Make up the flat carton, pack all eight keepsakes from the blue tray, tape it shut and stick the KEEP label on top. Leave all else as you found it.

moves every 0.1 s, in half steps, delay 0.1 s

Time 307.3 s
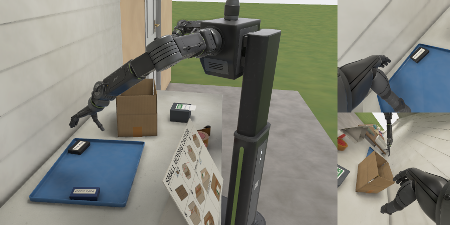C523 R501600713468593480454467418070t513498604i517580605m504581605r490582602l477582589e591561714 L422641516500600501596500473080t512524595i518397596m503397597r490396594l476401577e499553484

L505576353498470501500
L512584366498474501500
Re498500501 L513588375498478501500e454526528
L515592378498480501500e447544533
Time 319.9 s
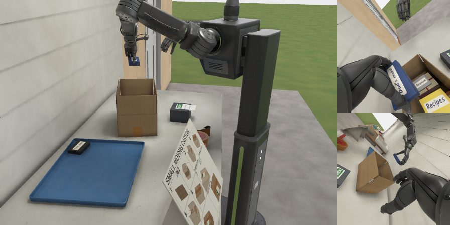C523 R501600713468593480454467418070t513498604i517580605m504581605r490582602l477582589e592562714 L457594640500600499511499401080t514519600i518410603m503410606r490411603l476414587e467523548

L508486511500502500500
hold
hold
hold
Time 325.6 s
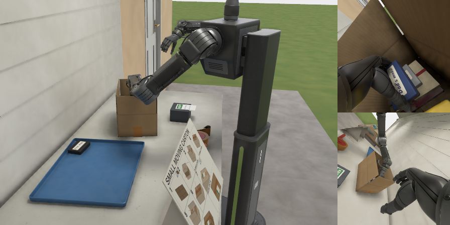C523 R501600713468593480454466418070t513498604i517580605m504581605r490582602l477582589e592562714 L459665651500600501510501400080t514519600i518410603m504410606r490411603l476414587e479610557

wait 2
Lt499486505i500510503m500508501r500505501
Lt500501500i500500501m500501500r500501500
Li500499500m500499500r500499500l500499499
Lt500501499i500499499m500498499r500498499l500498499
Lt499503498i500500499m500498499r500498499l500497498
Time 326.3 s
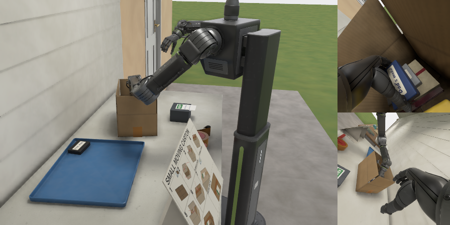C523 R501600713468593480454466418070t513498604i517580605m504581605r490582602l477582589e592562714 L459665651500600500510500400080t515521599i518407602m504408605r490409602l476414587e479610557

Lt499503498i500498498m500498498r500497498l500497498
Lt499504496i500490494m500491494r500493495l500492494
Lt498501499i500491495r500493495l500492494
Lt498499500i500495497m500494496r500493496l500493495
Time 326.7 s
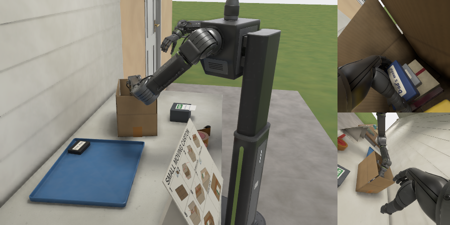C523 R501600713468593480454466418070t513498604i517580605m504581605r490582602l477582589e592562714 L459666651500600501510501400080t513525596i518402598m504403602r490404599l476408582e479610557

Lt500497501i499500500r500496498
L500488500
L500468500t501498500m500499499l500499499
L500436500499500498500
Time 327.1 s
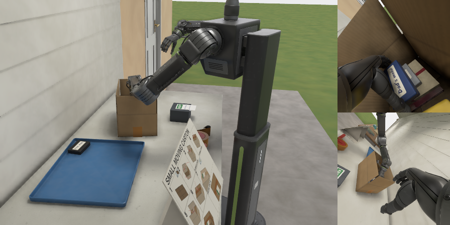C523 R501600713468593480454466418070t513498604i517580605m504581605r490582602l477582589e592562714 L459665651500600501510501400080t513522597i517400597m504401600r490399596l476403579e479610556

L500404500m499498498
L500376500m499497498
L500356500m499496498e462450498
L502344499500500500500e460444502
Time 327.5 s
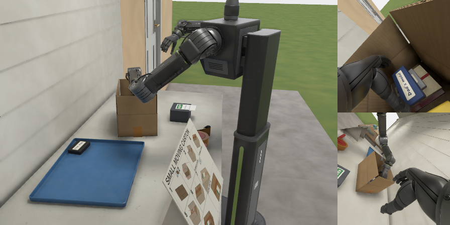C523 R501600713468593480454466418070t513498604i517580605m504581605r490582602l477582589e592562714 L459649651500600500510500401080t513521597i517400597m503401599r490399596l477403579e474605555

L499338496m500496499e459438505
L483360473500494500500t500496503i500504503m501504503r500506504l500505504
L454400432499486498500t500490506i500510506m501511507r500512506l500510507
L428442394499476498500t500489506i500511507m501513507r500513506l500510507
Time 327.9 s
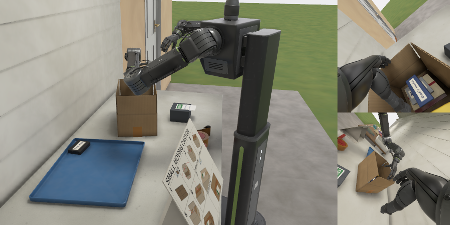C523 R501600713468593480454466418070t513498604i517580605m504581605r490582602l477582589e592561714 L457625650499600500512500401080t513520598i517401598m503400599r490402598l477406581e468596552

L410474368499472498500i500511505m500511504r500505503
L401490357500470500500t500495502i500505502m500505501r500503501
L399498356500468500500t500497501i500504501m500503500r500503500
L400500358500468500500r500503500
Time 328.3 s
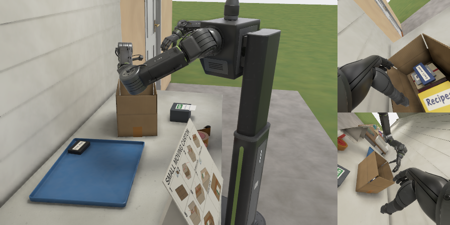C523 R501600713468593480454466418070t513498604i517580605m504581605r490582602l477582589e592561714 L443620629500600500527500404080t513509603i517413604m504412605r490411602l477416588e468591534

L400500358498468501500t500499501
L401498357498468501500t500497501i500502501m500502501
L401498357498468501500t500499500i500500501m500501500
L400498358500470500500t500499500
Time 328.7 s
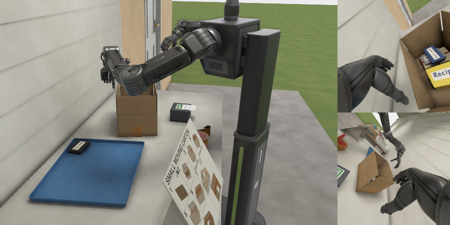C523 R501600713468593480454466418070t513498604i517580605m504581605r490582602l477582589e592561714 L428621609500600500542500409080t513508604i517414605m504414605r490413602l477416588e471587521

L400500358500470500500
L403514363500462500500
L409536371498450501500
L425570389498436501500
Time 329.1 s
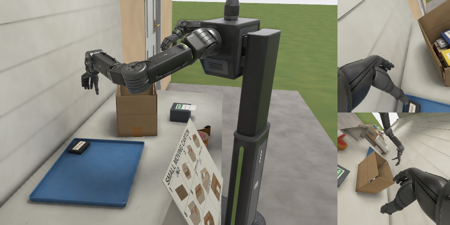C523 R501600713468593480454467418070t513498604i517580605m504581605r490582602l477582589e592561714 L409622583500600501561501420079t513507604i517416606m504414605r490413602l477415587e475580510

L442606413497424500500e510522497
L460634438498422501500e508542514
L470652455498428501500
L478660466500442503500
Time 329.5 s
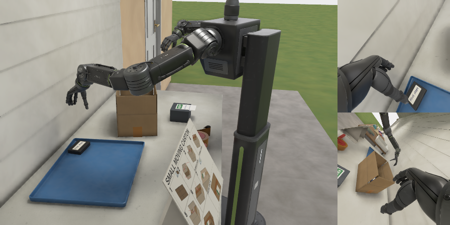C523 R501600713468593480454467418070t513498604i517580605m504581605r490582602l477582589e592561714 L399639568501600500588499452079t513507604i517416606m504414605r490413602l477415587e477585510

L484662474500456503500
L492646481498470501500
L497616490498482501500
L502576496498490501500
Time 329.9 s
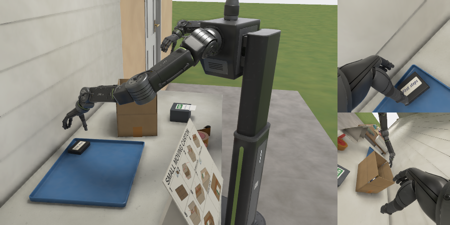C523 R501600713468593480454467418070t513498604i517580605m504581605r490582602l477582589e592561714 L396664564501600501597499475080t513507604i517416606m504414605r490413602l477415587e478597519

L504540502
hold
L504504502
hold
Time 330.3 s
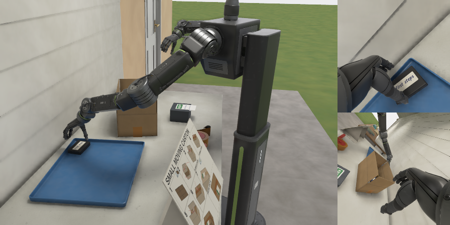C523 R501600713468593480454467418070t513498604i517580605m504581605r490582602l477582589e592561714 L396671563501600500597499478080t513507604i517416606m504414605r490413602l477415587e478600522

hold
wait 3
L501498502
hold
hold
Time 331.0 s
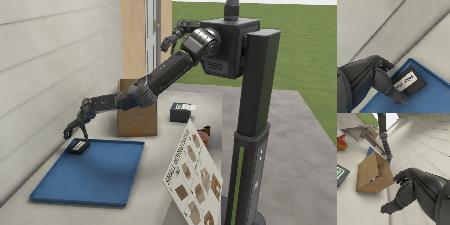C523 R501600713468593480454467418070t513498604i517580605m504581605r490582602l477582589e592561714 L396672564500600500597500478080t513507604i517416606m504414605r490413602l477415587e478600522

L503498500
hold
hold
L502520499
L502538499
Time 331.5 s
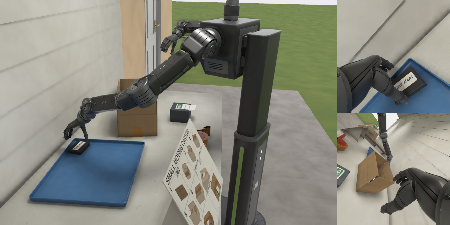C523 R501600713468593480454467418070t513498604i517580605m504581605r490582602l477582589e592561714 L396672564500600500597500478080t513507604i517415606m504414605r490413602l477415587e478600522

L503548500
L503542500500500503500
L506530498
L508522497
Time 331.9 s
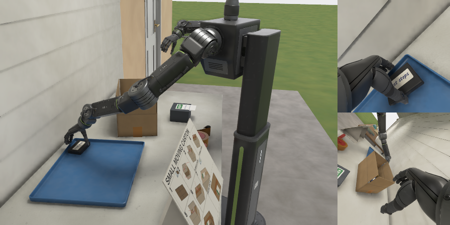C523 R501600713468593480454467418070t513498604i517580605m504581605r490582602l477582589e592561714 L396680564500600500597500477080t513507604i517415606m504414605r490413602l477415587e479603527

L509516496
L510518497
L510520497m500500501
L510522497t500495501i501500500m500506502r500503500l500503501
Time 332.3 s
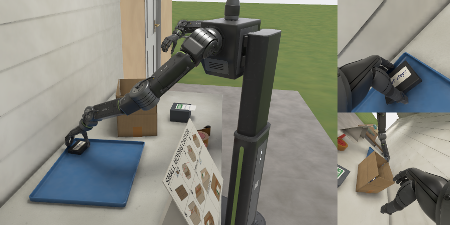C523 R502600713468593480454466418070t513498604i517580605m504581605r490582602l477582589e591561714 L397681564497600500597502477080t513507604i517415606m503411603r490413602l477415587e479604527

Lt500493501i500502500m500509502r500505500l500504502
L508520497t500494500m500500502r500505500l500505502
Lt500496500i500500499r500505500l500505502
Lt500497499m500499502r500505500l500505502
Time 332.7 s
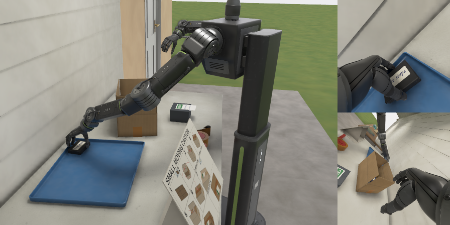C523 R502600713468593480454466418070t513498604i517580605m504581605r490582602l477582589e591562714 L397681564496600500597504477072t513500605i517420607m503410603r490419602l478423591e480605527

Lt500495500r500505500l499505501
Lt500495500i500492498m500496500r500505500l499505500
Lt500497500r500505500
Lt500487500i500499500m500499501r500491500l499487495
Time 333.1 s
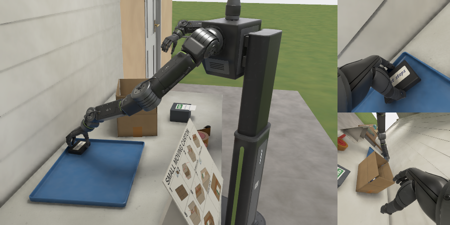C523 R502600713468593480454466418070t513498604i517580605m504581605r490582602l477582589e591562714 L397681564496600500597504477072t513497604i517415606m503409602r490423602l477430592e480605527

Lt500489500
Lt500492500r500493500
Lt500495500i500504501m500501502r500501500l500497499
Lt500494500m500502503r500502500
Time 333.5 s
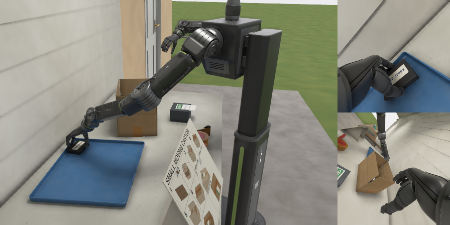C523 R502600713468593480454466418070t513498604i517580605m504581605r490582602l477582589e591562714 L397681564496600500597504477066t513491605i517416606m503409602r490416602l476416588e480605527

Lt500492500i500505501l501501501
Lt500490499i500507501m500503503r500502500l501502501
Lt501488499i500509501m500505504
Lt501486498i500510501m500506504l500503501
L505504496500500490500t501484498i500511501m500507504r500503501l500502501
L505482496501498487500t501483497i500513501m500508503l500502501
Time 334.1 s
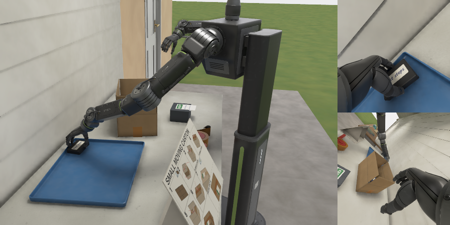C523 R502600713468593480454466418070t513498604i517580605m504581605r490582602l477582589e591562714 L397681564495600500597505477064t513489605i518416605m503410603r490417602l477419589e480605526

L503450498499500486500t501481497i500515501m500509502l500502501
L502414499499502486500t501480496i499516501
L505380504500508490500t501479496i499517501e481438447
L510356510500516493500t502477495
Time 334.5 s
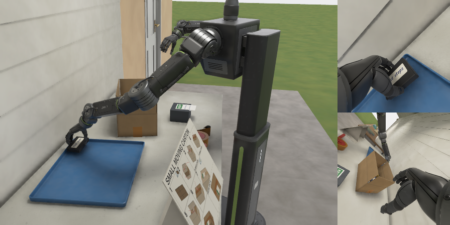C523 R501600713468593480454467418070t513498604i517580605m504581605r490582602l477582589e592562714 L397673564502600500597498477061t513489605i518416604m503415605r490418603l477421590e479599520

L514346519500526497500t502476495i499518502m500505501
L517342527500538497500t502475495
L519344533503552498500t502474494i499519502
L525350538503566498500t502473493i500521501m500506500
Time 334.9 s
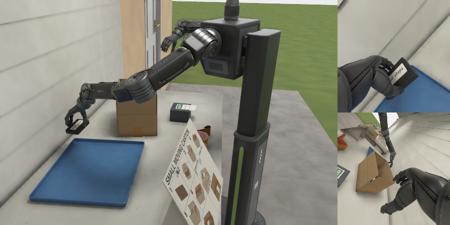C523 R501600713468593480454467418070t513498604i517580605m504581605r490582602l477582589e592562714 L399649567503600499593497463061t513488605i518416605m503414606r490419603l477421590e476587511

L535362551503574498500
L550378570504576499500t502471492i499522501m501507500
L564406592504568499500t503470492i499523501r500502500
L580440610504554499500t503469491m500508500
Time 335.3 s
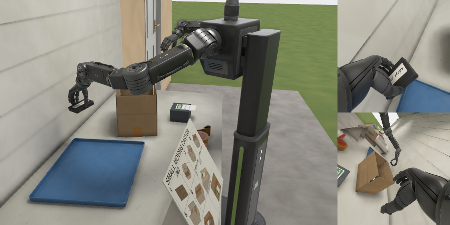C523 R501600713468593480454467418070t513498604i517580605m504581605r490582602l477582589e592562714 L405627576504600499571497430060t513488604i518416604m503415605r490419603l477421590e474581510

L589470623502542499500t503468491i499524501
L596486630502536499500t503467490i499525501r500502500
L595490631502532499500t503466490i499526501m500509501
L596494630502532499500t503464489r500503500
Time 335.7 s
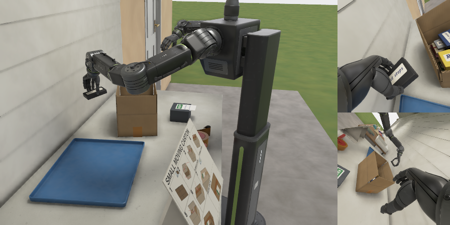C523 R501600713468593480454467418070t513498604i517580605m504581605r490582602l477582589e592562714 L418622596504600499551497414060t513488604i518416604m503415605r490420602l477421590e472585518

L596494630503532500500t504463488i499527501e479530577
L596494630503530500500
L595492629503530500500t504462486i499529500m500510500r500503500
L595494629502530499500
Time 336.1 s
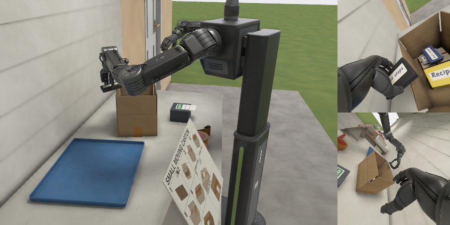C523 R501600713468593480454467418070t513498604i517580605m504581605r490582602l477582589e592562714 L434621618504600499535498407060t513488604i518416605m503415606r489420602l477421590e468590531

L595494629502530499500
L595496629502530499500
L586512616503528500500
L571542592503522500500
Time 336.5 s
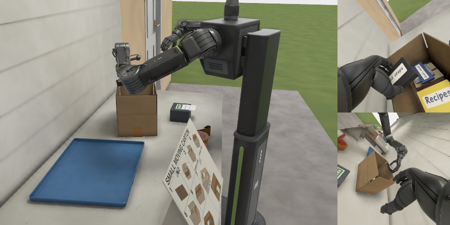C523 R501600713468593480454467418070t513498604i517580605m504581605r490582602l477582589e592562714 L447621637504600499521498402060t513488604i518416604m503415605r489420602l477421590e467593544

L550580560503514500500
L531608529
L516626508
L508632497
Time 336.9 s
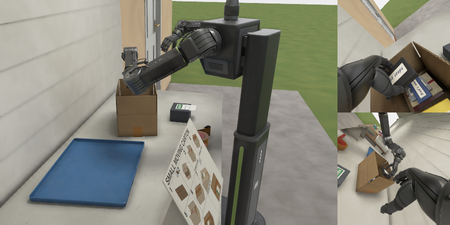C523 R501600713468593480454466418070t513498604i517580605m504581605r490582602l477582589e592562714 L457634650504600499511499401060t513488604i518416604m503415605r489420602l477421590e471601555

L505624494
L504602495
L504576495
L501554494t502462487r501504500
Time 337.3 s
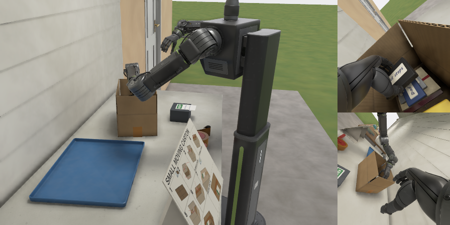C523 R501600713468593480454467418070t513498604i517580605m504581605r490582602l477582589e592562714 L458652650504600499510499401060t513488604i518416604m503415605r489420602l477421590e475606555

L501536494
hold
L501514494
Lr500506501
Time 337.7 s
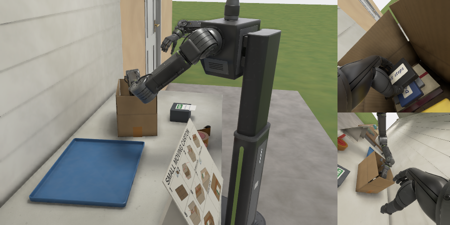C523 R502600713468593480454466418070t513498604i517580605m504581605r490582602l477582589e592562714 L458658650503600501511500401060t513488604i518416605m503415605r490420601l477421590e477608555

hold
hold
hold
L500500497500500500500
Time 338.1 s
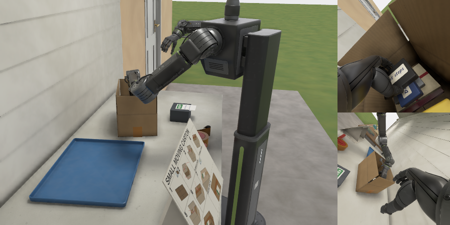C523 R501600713468593480454466418070t513498604i517580605m504581605r490582602l477582589e591562714 L458658651503600501511501401060t513488604i518416605m503415605r490420601l477421590e477608555

hold
L499500498
hold
hold
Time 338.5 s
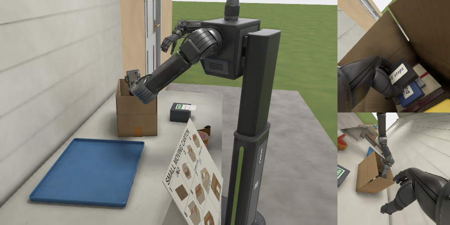C523 R501600713468593480454466418070t513498604i517580605m504581605r490582602l477582589e592562714 L458658651502600502510502401060t513488604i518416605m503415605r489420601l477421590e477608555

hold
L500498497500500500500
hold
hold
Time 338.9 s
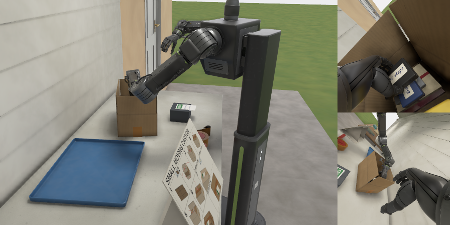C523 R501600713468593480454466418070t513498604i517580605m504581605r490582602l477582589e592562714 L458658651502600502510502401060t513488604i518416605m503415605r489420601l477421590e477608555

hold
hold
Lt501478496i500516502m501505501r501503500
Lt500498500i500502500m500501500r500501500
Lt500501500i500499500m500499500r500499500l500499500
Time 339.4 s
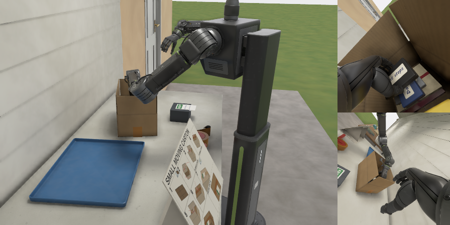C523 R501600713468593480454466418070t513498604i517580605m504581605r490582602l477582589e592562714 L458657651502600502510502401061t512489605i518416605m503415605r490420601l477421590e477608555

Lt500501500i500498500m500498500r500498500
Lt500501499i500498500m500498500r500497500l500497499
Lt500502499i500498500m500497500r500496500l500497499
Lt500508499i500495498m500493497r500491500l500495498
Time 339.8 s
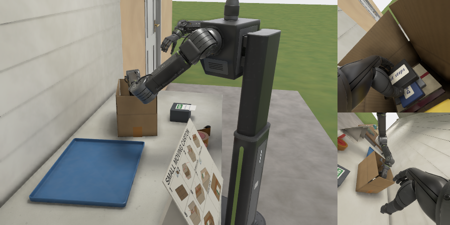C523 R501600713468593480454466418070t513498604i517580605m504581605r490582602l477582589e592562714 L458657651502600502510502401066t512491604i518413604m503412605r490418601l477418589e477608555

Lt500517500i500491496m500488494r500488498l500494497
Lt500517500r500487497
Lt501511500i500497499m500495498r500495499l500498499
L502494496497500500500i500502501m500501500r500501501
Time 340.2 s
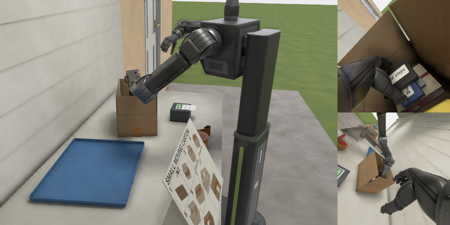C523 R501600713468593480454466418070t513498604i517580605m504581605r490582602l477582589e592562714 L458658651502600502510501401080t512509604i518404601m503401600r489404599l477413586e477608555

L506486491494500499500i500504502m500504502r500505503
L507466490494502502500i500505502m500504502r500506502
L506436491t500499500i500505502m500504503r500505501
L502406496i500504502m500504503
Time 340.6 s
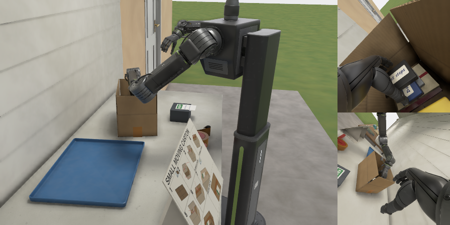C523 R501600713468593480454466418070t513498604i517580605m504581605r490582602l477582589e592562714 L459653650502600499510499400080t513509604i518410603m503405602r490411602l477413586e476607554

L500384497i500503502m500505503
L499374498m500505502
L500374500m500505501
L500388500e469452512
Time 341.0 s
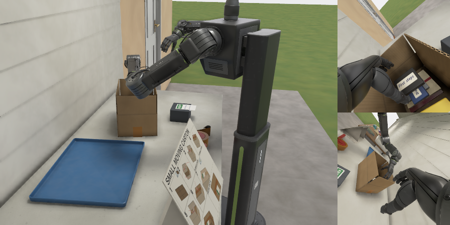C523 R501600713468593480454466418070t513498604i517580605m504581605r490582602l477582589e592562714 L458634650501600499510499400080t513508604i518412605m503411605r490412602l477413586e471601554

L500412500e470450509
L500442497e476458505
L500468497e485472503
hold
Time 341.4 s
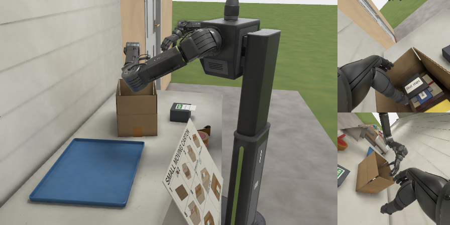C523 R501600713468593480454466418070t513498604i517580605m504581605r490582602l477582589e592562714 L458622650501600499510499400080t513508604i518413605m503412605r490412602l477413586e468595555

hold
L500498497
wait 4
L501500494
hold
